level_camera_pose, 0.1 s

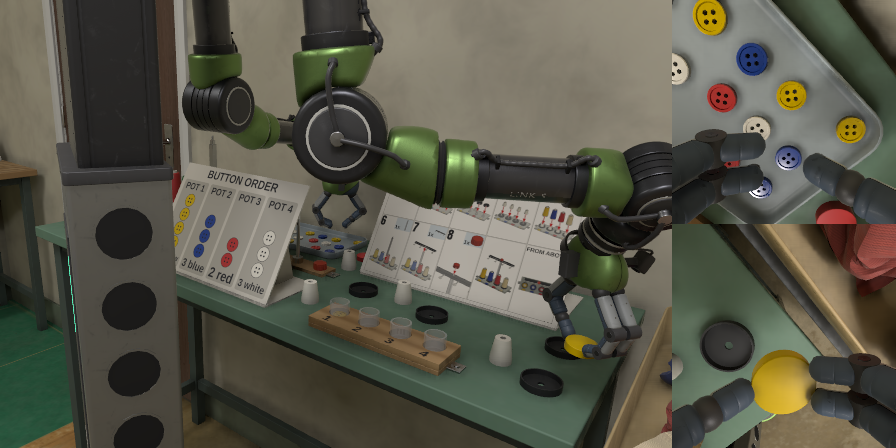R 331 336 639, 2 100 -4, 30 -4 -95, 33, tips 0 -27 129, 12 24 131, -12 24 130. L 15 380 1315, -4 100 -1, 100 5 6, 23, tips 0 21 129, 12 -20 131, -12 -20 131. Base. Camera 429, 1 27 96, 100 -3 0
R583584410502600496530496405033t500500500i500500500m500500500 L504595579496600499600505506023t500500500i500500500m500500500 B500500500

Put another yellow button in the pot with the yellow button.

R583584410502600496530496405018t500505498i500495498m500495498 L504598586496600499599504513024
